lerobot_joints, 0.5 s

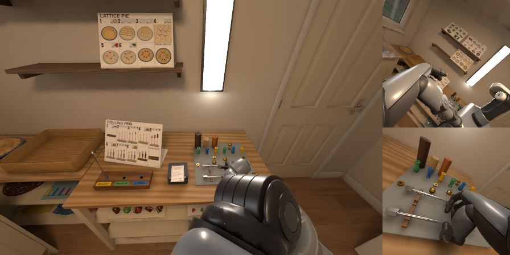R joints -43 14 33 106 13 -47 52, 155 -653 65, 14 3 -99, 21 -98 0, 11, tips 17 27 108, 26 66 109, 6 44 75, -13 40 66. L joints 16 59 68 114 -38 102 -105, 169 294 734, -27 -93 -24, -96 28 -1, 96, tips 17 13 122, 29 -106 123, 6 -107 125, -18 -107 121. Torso joints 770. Base. Head -62 34. Camera 92 -78 764, 39 -73 -56, -88 -47 0
{"right_j1.pos": -42.9, "right_j2.pos": 14.2, "right_j3.pos": 33.1, "right_j4.pos": 106.0, "right_j5.pos": 12.8, "right_j6.pos": -46.6, "right_j7.pos": 52.2, "right_grip.pos": 11, "right_thumb_x.pos": 16.8, "right_thumb_y.pos": 27.3, "right_thumb_z.pos": 107.7, "right_index_x.pos": 25.6, "right_index_y.pos": 65.6, "right_index_z.pos": 109.3, "right_middle_x.pos": 5.6, "right_middle_y.pos": 44.0, "right_middle_z.pos": 74.7, "right_ring_x.pos": -13.1, "right_ring_y.pos": 40.4, "right_ring_z.pos": 66.5, "left_j1.pos": 16.1, "left_j2.pos": 59.5, "left_j3.pos": 67.9, "left_j4.pos": 114.2, "left_j5.pos": -38.5, "left_j6.pos": 102.0, "left_j7.pos": -104.9, "left_grip.pos": 100, "left_thumb_x.pos": 16.9, "left_thumb_y.pos": 12.7, "left_thumb_z.pos": 121.9, "left_index_x.pos": 29.1, "left_index_y.pos": -106.0, "left_index_z.pos": 123.5, "left_middle_x.pos": 5.6, "left_middle_y.pos": -106.9, "left_middle_z.pos": 124.6, "left_ring_x.pos": -18.0, "left_ring_y.pos": -107.0, "left_ring_z.pos": 121.0, "t1.pos": 770.3, "forward.pos": 0.0, "left.pos": 0.0, "turn_left.pos": 0.0, "pan.pos": -62.0, "tilt.pos": 34.0}

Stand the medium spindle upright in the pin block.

{"right_j1.pos": -38.0, "right_j2.pos": 12.6, "right_j3.pos": 31.5, "right_j4.pos": 98.2, "right_j5.pos": 7.9, "right_j6.pos": -42.3, "right_j7.pos": 52.6, "right_grip.pos": 11, "right_thumb_x.pos": 16.8, "right_thumb_y.pos": 27.3, "right_thumb_z.pos": 107.7, "right_index_x.pos": 26.0, "right_index_y.pos": 65.6, "right_index_z.pos": 109.3, "right_middle_x.pos": 5.6, "right_middle_y.pos": 44.0, "right_middle_z.pos": 74.8, "right_ring_x.pos": -13.3, "right_ring_y.pos": 40.4, "right_ring_z.pos": 66.6, "left_j1.pos": 16.1, "left_j2.pos": 59.5, "left_j3.pos": 68.0, "left_j4.pos": 114.2, "left_j5.pos": -38.4, "left_j6.pos": 102.1, "left_j7.pos": -104.8, "left_grip.pos": 100, "left_thumb_x.pos": 16.8, "left_thumb_y.pos": 12.6, "left_thumb_z.pos": 122.0, "left_index_x.pos": 29.1, "left_index_y.pos": -106.0, "left_index_z.pos": 123.5, "left_middle_x.pos": 5.6, "left_middle_y.pos": -106.9, "left_middle_z.pos": 124.6, "left_ring_x.pos": -18.0, "left_ring_y.pos": -107.0, "left_ring_z.pos": 121.0, "t1.pos": 770.2, "forward.pos": 0.0, "left.pos": 0.0, "turn_left.pos": 0.0, "pan.pos": -61.9, "tilt.pos": 34.0}
